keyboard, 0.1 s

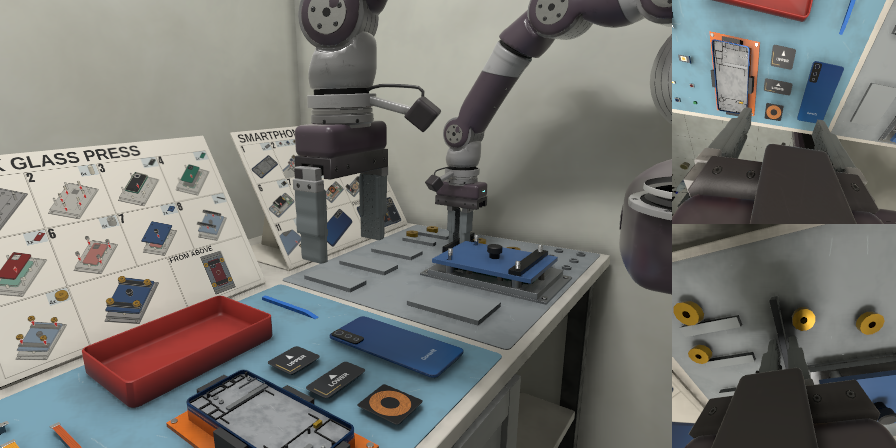R 253 300 991, -1 100 0, 76 1 -66, 15. L 5 147 503, -1 100 1, 65 0 76, 88. Base. Camera 322, -1 25 97, 100 4 0

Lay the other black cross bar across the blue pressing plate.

R> w1 z7
